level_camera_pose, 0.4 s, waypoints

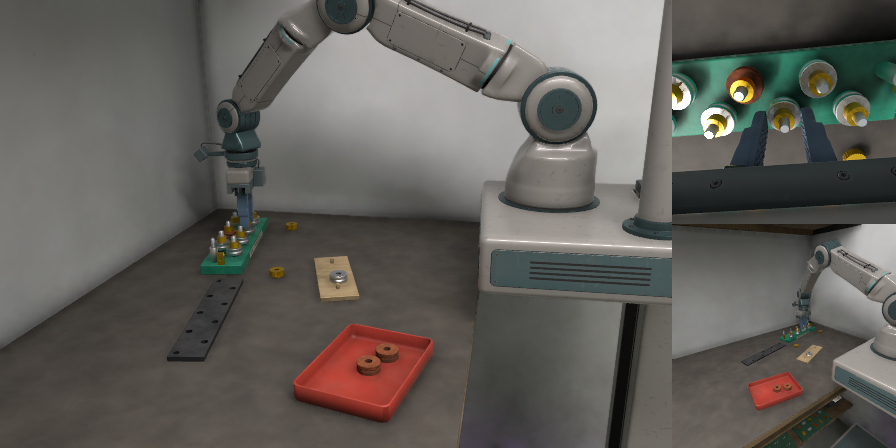R -204 400 1284, 0 100 1, 6 -1 100, 30. Base. Camera 1252, -1 31 95, 100 3 0
R449600571500600501506499600030 B500500500

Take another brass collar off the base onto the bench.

R449597571501600500505500600031
